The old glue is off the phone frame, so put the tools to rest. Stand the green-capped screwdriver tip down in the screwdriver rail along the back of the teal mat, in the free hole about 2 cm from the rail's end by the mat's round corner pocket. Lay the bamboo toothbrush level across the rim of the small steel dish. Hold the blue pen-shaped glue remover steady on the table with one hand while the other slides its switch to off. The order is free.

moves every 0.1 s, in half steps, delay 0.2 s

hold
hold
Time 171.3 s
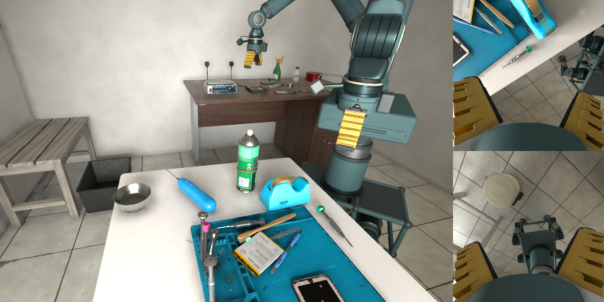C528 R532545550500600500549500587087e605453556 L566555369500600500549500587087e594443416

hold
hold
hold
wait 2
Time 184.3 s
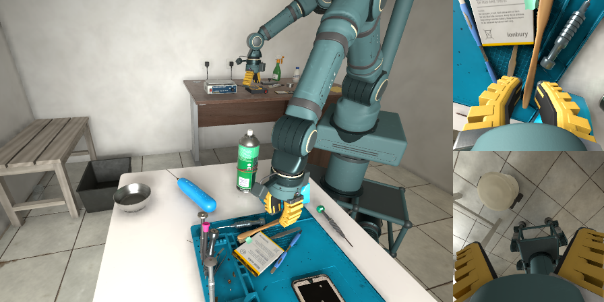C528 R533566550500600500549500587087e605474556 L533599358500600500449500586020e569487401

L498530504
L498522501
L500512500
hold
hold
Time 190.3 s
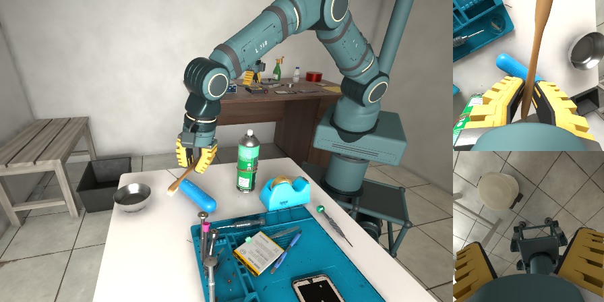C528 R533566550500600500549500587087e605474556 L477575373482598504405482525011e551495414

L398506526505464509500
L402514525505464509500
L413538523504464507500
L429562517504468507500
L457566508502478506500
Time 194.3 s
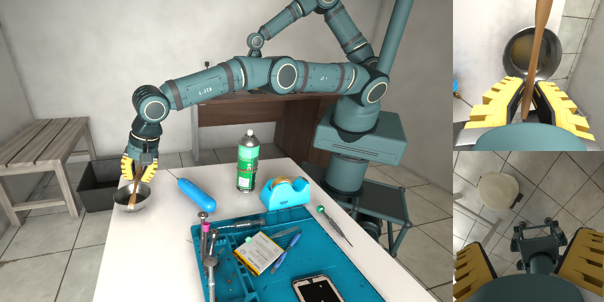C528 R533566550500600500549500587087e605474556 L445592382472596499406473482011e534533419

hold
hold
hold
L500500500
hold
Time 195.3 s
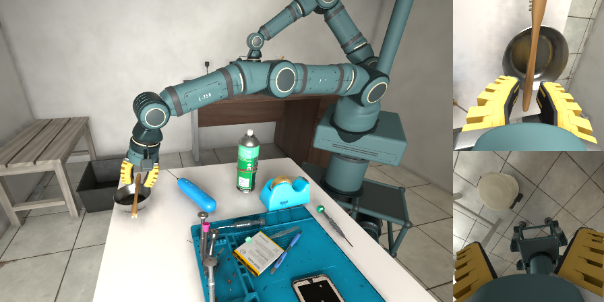C528 R533566550500600500549500587087e605474556 L445594382472596499406473482026e533535419

hold
hold
hold
hold
hold
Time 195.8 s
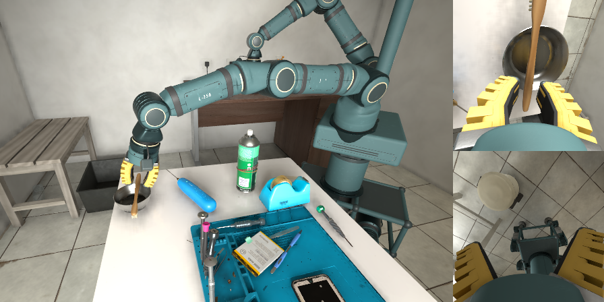C528 R533566550500600500549500587087e605474556 L445594382472596499406473482026e533535419

hold
hold
hold
hold
hold
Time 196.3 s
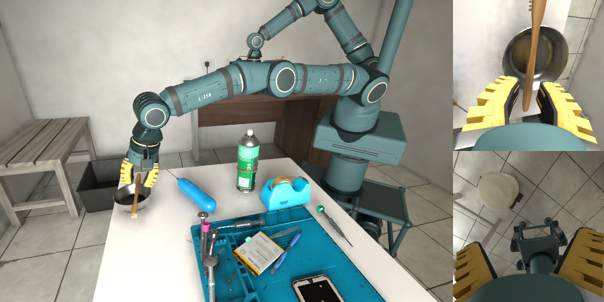C528 R533566550500600500549500587087e605474556 L445594382472596499406473482026e533535419

hold
hold
hold
hold
hold
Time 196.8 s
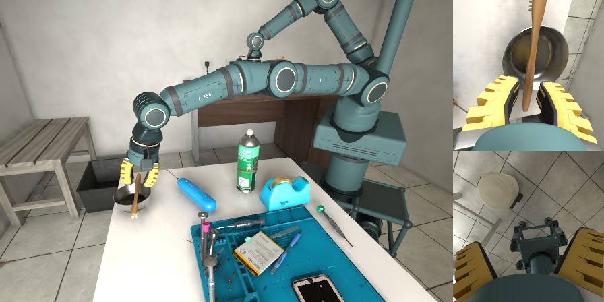C528 R533566550500600500549500587087e605474556 L445594382472596499406473482026e533535419

hold
hold
hold
hold
hold
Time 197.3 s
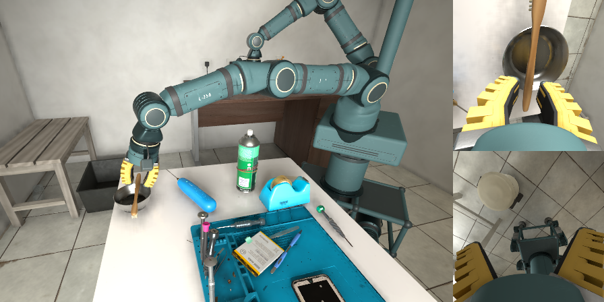C528 R533566550500600500549500587087e605474556 L445594382472596499406473482026e533535419

hold
hold
hold
hold
hold
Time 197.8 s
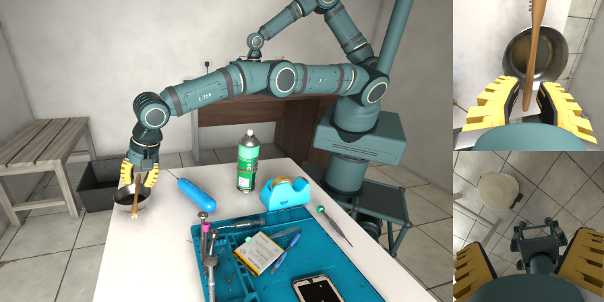C528 R533566550500600500549500587087e605474556 L445594382472596499406473482026e533535419

hold
hold
hold
hold
hold
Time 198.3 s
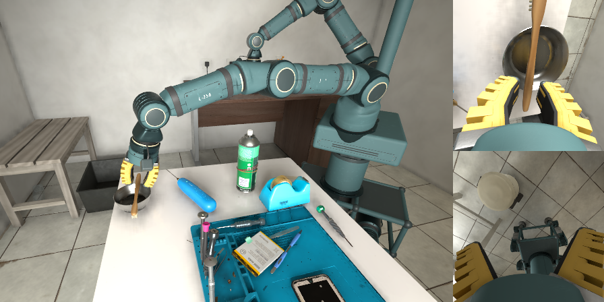C528 R533566550500600500549500587087e605474556 L445594382472596499406473482026e533535419

hold
hold
hold
hold
hold
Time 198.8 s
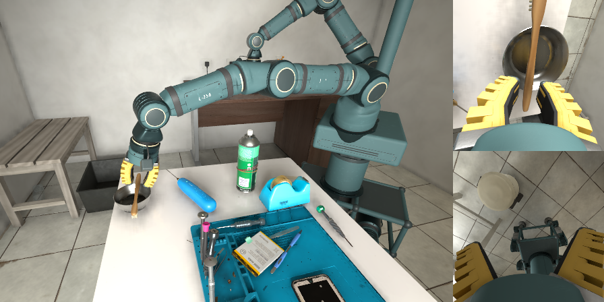C528 R533566550500600500549500587087e605474556 L445594382472596499406473482026e533535419

hold
hold
hold
hold
hold
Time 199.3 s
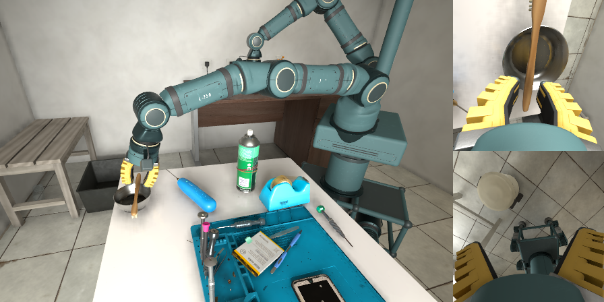C528 R533566550500600500549500587087e605474556 L445594382472596499406473482026e533535419

hold
hold
hold
hold
R496500474494500502460 L504486499
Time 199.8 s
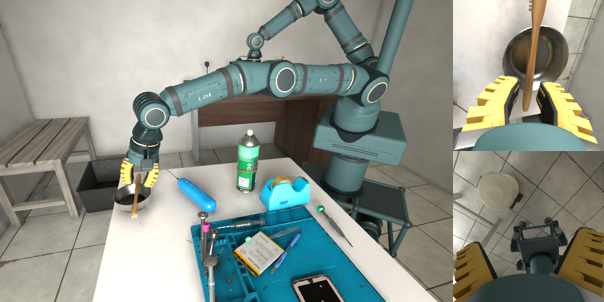C528 R533566550500600500549500587087e605474556 L445594382472596499406473482026e533535419

R492502446488502508460 L510470499
R490504419484502512460 L520456504500494497500
R488504399479502513500 L529452509499488493500
R486506390476502515500 L536468511497480487500
R486504387475502517460 L540488513497474481513
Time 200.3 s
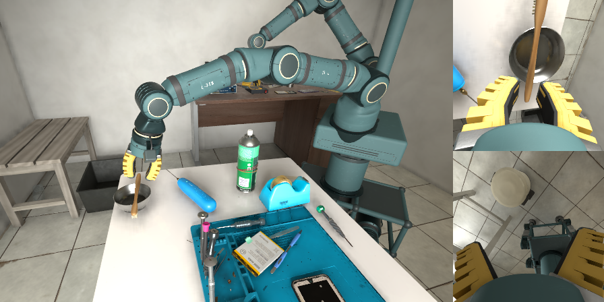C528 R530567534493599489549513586077e604474553 L448586383474597498406474478026e535522421

R486504390476502515460 L540500515497472481500
R486506390475502514460 L540498515497470481500
R486504387475502514460 L543498516497470481500
R486504390476502515460 L542500514496470480500
R486504390476502515467 L539500514494470481500
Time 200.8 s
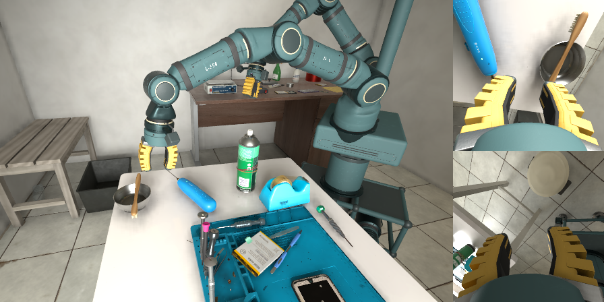C528 R527568504479592468547538579033e600476548 L460585387492599491412488455041e536512428

R486506390476502515500 L539502517495472483500
R486504390476502515500 L541518517498474483500
R486504390476502515500 L540538513498478486500
R485504391475504514500 L531548508498488491500e497504503
R485506391475504514500 L517542504500496497500
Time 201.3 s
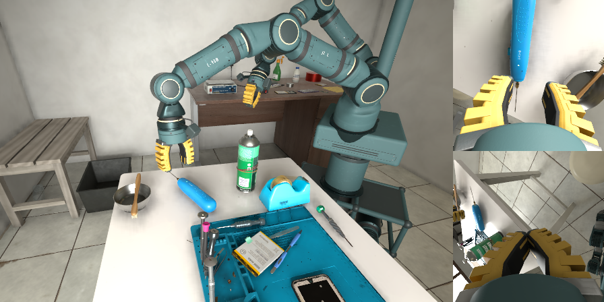C528 R522570471466578448542562566000e593481540 L471590391511599487425499433041e535509434

R486504390475502517500 L508524501
R486504390475502517500 L503510500
R485504391476502515500
R483504390476502515500
R485506388476502515500
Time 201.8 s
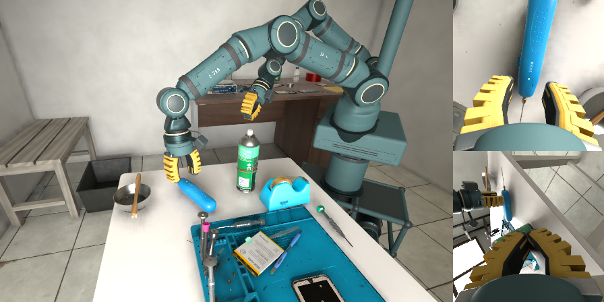C528 R519571444456562435534579551000e584493531 L473594391511599487426500433041e535510433

R482512394478502514500
R472522405484502512500
R464532420491502508500
R467534441
R473530460
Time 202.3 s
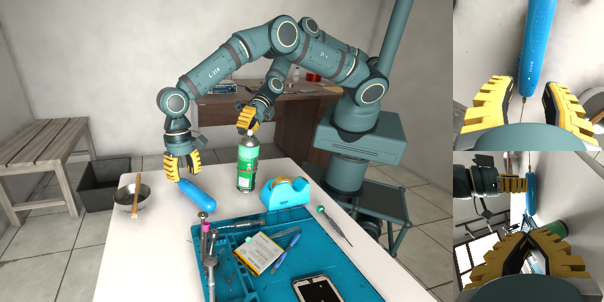C528 R513575418449546427527589538000e577511516 L473594391511599488426500433041e535510433

R483516480
hold
hold
hold
hold
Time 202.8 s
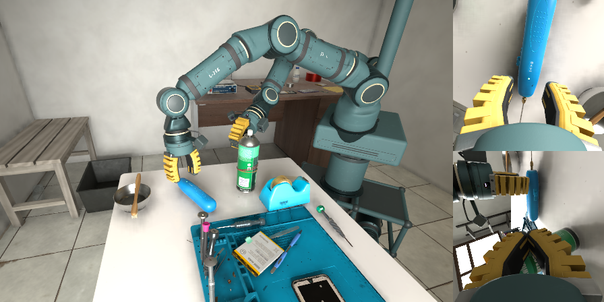C528 R509579412449545427526589537000e576518510 L473594391511599488426500433041e535510433

hold
L500500500
hold
hold
hold
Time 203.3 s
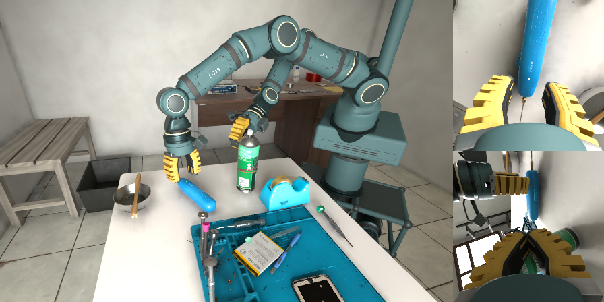C528 R509579412449545427526589537000e576518510 L473594391511599488426500433041e535510433

hold
hold
hold
hold
hold
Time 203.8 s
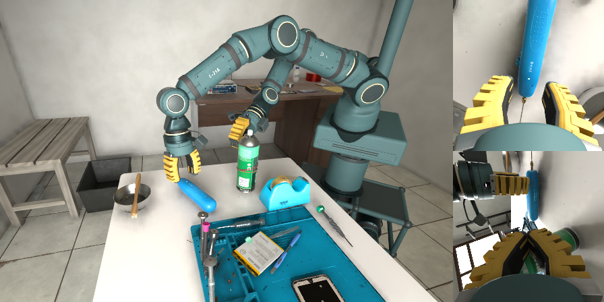C528 R509579412449545427526589537000e576518510 L473594391511599488426500433041e535510433

hold
hold
hold
hold
hold
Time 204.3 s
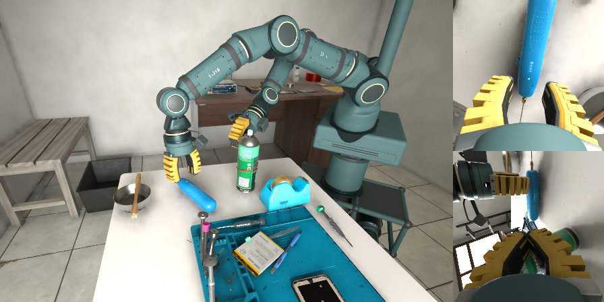C528 R509579412449545427526589537000e576518510 L473594391511599488426500433041e535510433

hold
hold
hold
hold
hold
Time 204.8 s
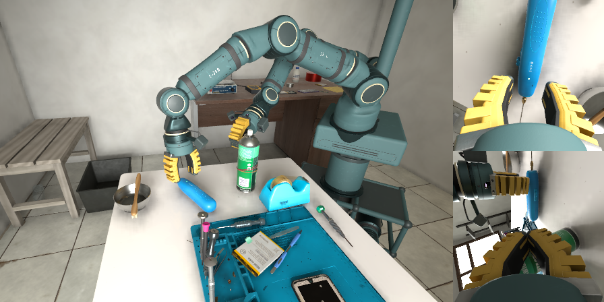C528 R509579412449545427526589537000e576518510 L473594391511599488426500433041e535510433

hold
hold
hold
hold
hold
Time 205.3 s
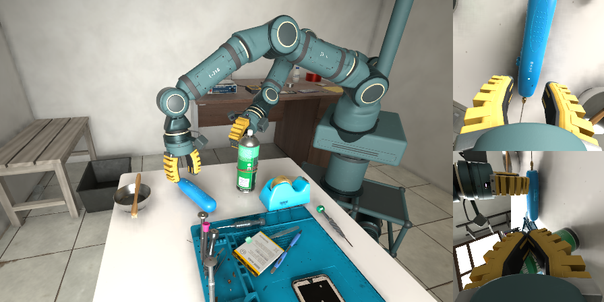C528 R509579412449545427526589537000e576518510 L473594391511599488426500433041e535510433

hold
L502520499
L503540497499500498500
L502546499
L500538500
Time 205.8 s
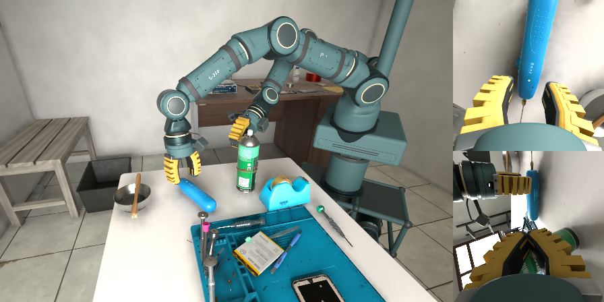C528 R509579412449545427526589537000e576518510 L473598391512598487426500433041e534512433

L500522500
hold
hold
L500500500500500500482
L500500500
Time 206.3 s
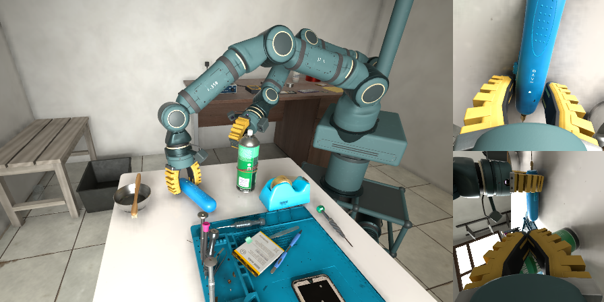C528 R509579412449545427526589537000e576518510 L473604391512598487426500433041e533516433

hold
hold
hold
hold
hold
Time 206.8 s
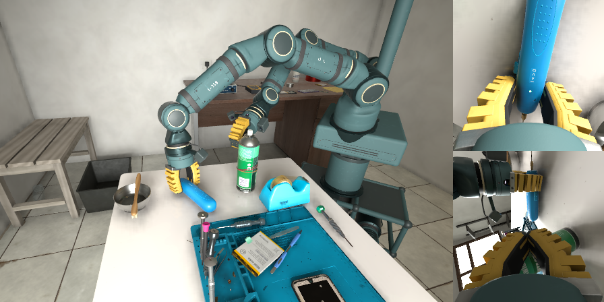C528 R509579412449545427526589537000e576518510 L473604391512598487426500433031e533516433

L500502500500500500494
hold
hold
hold
hold
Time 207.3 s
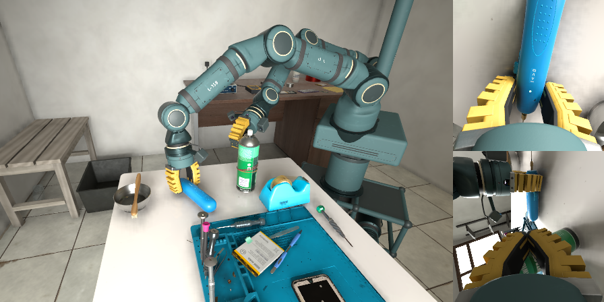C528 R509579412449545427526589537000e576518510 L473604391512598487426500433031e533516433

hold
hold
hold
hold
hold
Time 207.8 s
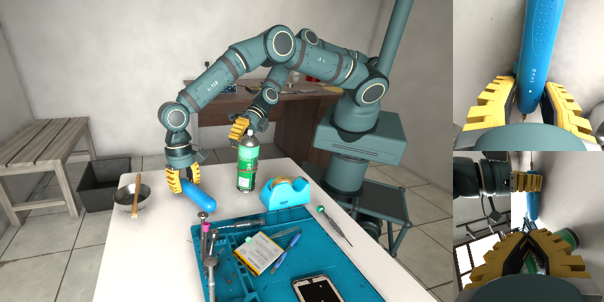C528 R509579412449545427526589537000e576518510 L473604391512598487426500433031e533516433

L506500513500498500500
L509500529500494500500
L513500545500490500500
R499502498 L515502553500490500500
R492510488 L517502559500490500500
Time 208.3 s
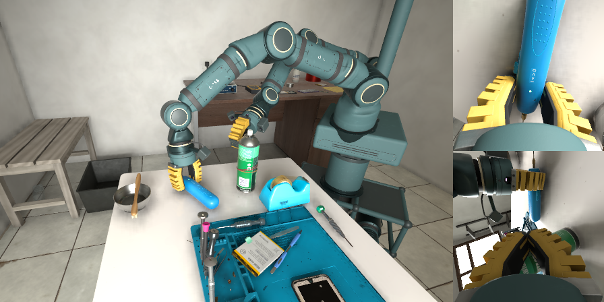C528 R509579412449545427526589537000e576518510 L475604396512598487429500430031e533512436

R485522476 L519502561500488500500
R476534463 L519502558500488500500
R469542453 L517502559500488500500
R472544456 L514502549500490500500
R476542463 L510502536502494499500
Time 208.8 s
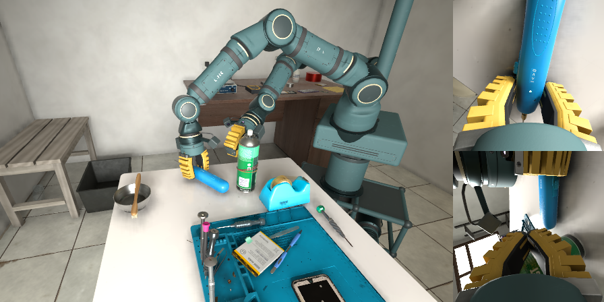C528 R504586405449546427526589537000e576528501 L480604412513598489436500423031e535504445

R484536479 L506502519502496499500
R495530491 L502502506500498500510
R497526500
R498524501
R501522502
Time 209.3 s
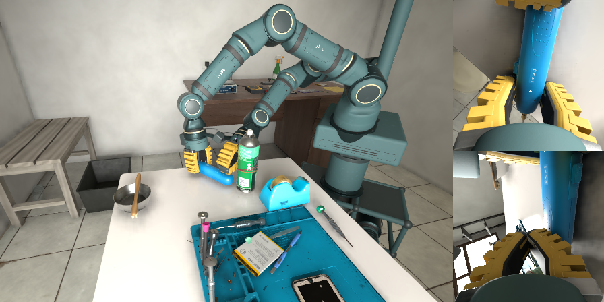C528 R500594400449545427526589537000e578541494 L481604417514598489439500421034e535503448

hold
L497502500500500500491
hold
hold
hold
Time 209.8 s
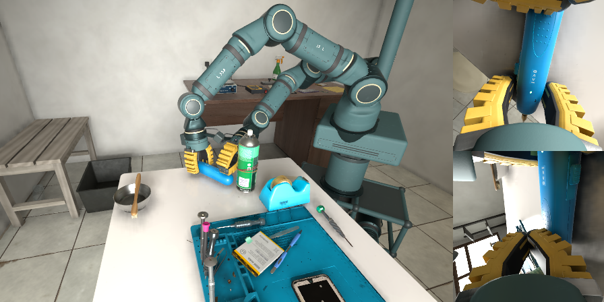C528 R500594400448544427526590536000e578542494 L482604417514598489439500421040e535503448

hold
hold
hold
hold
hold
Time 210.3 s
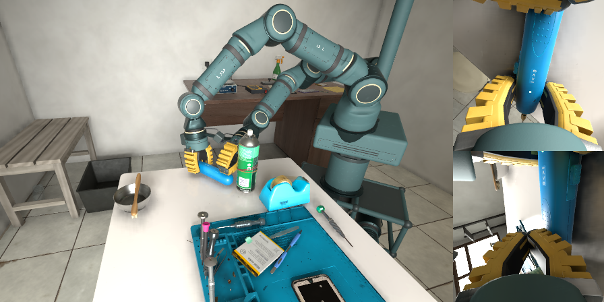C528 R500594400448544427526590536000e578542494 L482604417514598489439500421033e535503448

L497502497
hold
L496502498500500500497
hold
hold
